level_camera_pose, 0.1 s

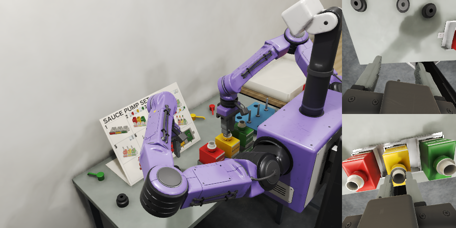R 186 772 1054, 0 100 0, 73 0 68, 27. L -60 705 820, 0 100 0, 87 0 48, 68. Base. Camera 925, -4 54 84, 100 7 0
R546693513500600500573500568027 L485676455500600500587500548068 B500500500

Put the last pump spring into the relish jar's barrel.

R546693513500600500574500568033
